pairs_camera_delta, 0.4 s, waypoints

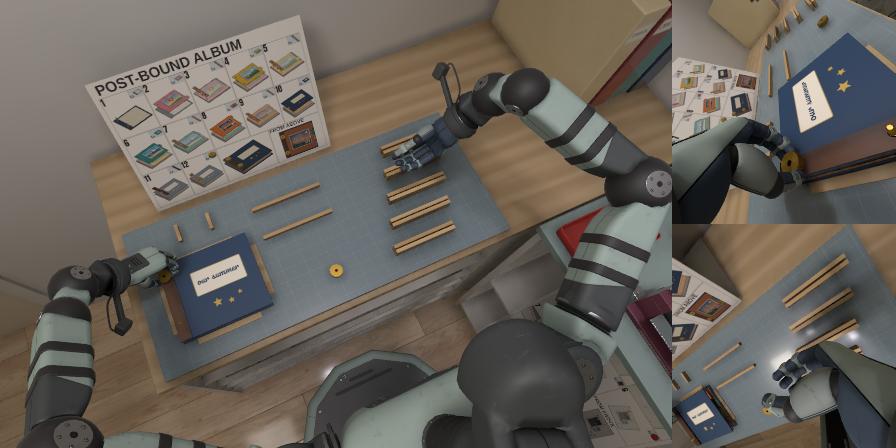R 119 -130 872, -87 47 11, 18 11 98, 17, tips 13 24 104, 17 54 105, 3 54 105, -11 55 102. L -340 105 911, 0 37 93, -65 71 -28, 18, tips 12 -24 104, 19 -54 105, 6 -55 105, -8 -36 47. Base. Camera 952, 1 -37 -93

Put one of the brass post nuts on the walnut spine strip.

R: position x=+0 y=+0 z=+0 rotation rx=-0.1 ry=-0.1 rz=+0.0 grip=+1 thumb thumb_x=+0 thumb_y=+0 thumb_z=+0 index index_x=+1 index_y=+1 index_z=+0 middle middle_x=+0 middle_y=+0 middle_z=+0 ring ring_x=-1 ring_y=+0 ring_z=+1 | L: position x=+0 y=+1 z=+2 rotation rx=-0.3 ry=+18.6 rz=+47.4 grip=-15 thumb thumb_x=+1 thumb_y=-15 thumb_z=-4 index index_x=+0 index_y=+6 index_z=-2 middle middle_x=-1 middle_y=+8 middle_z=-3 ring ring_x=+0 ring_y=+2 ring_z=+1 | base forward=+1 left=-1 turn_left=+0.0
